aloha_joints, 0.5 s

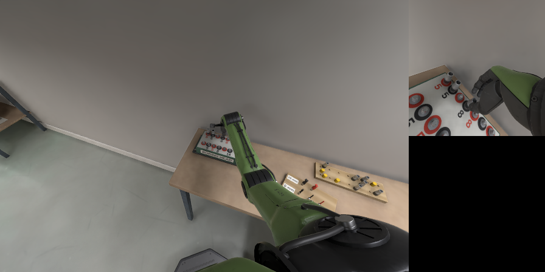R joints 33 13 65 -60 16, 669 -303 106, 4 -2 -100, 94 -34 5, 22, tips 16 25 125, 24 63 125, 6 63 125, -10 41 62. Torso joints 823. Base. Head -17 49. Camera 125 -23 755, 63 -20 -75, -30 -96 0
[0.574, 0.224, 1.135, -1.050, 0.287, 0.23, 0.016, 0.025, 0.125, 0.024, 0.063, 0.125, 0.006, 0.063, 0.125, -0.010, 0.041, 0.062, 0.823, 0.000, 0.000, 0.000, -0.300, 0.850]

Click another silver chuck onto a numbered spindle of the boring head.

[0.497, 0.319, 1.353, -1.226, 0.437, 0.18, 0.015, 0.030, 0.124, 0.024, 0.063, 0.125, 0.006, 0.064, 0.125, -0.010, 0.040, 0.066, 0.823, 0.000, 0.000, 0.000, -0.297, 0.850]
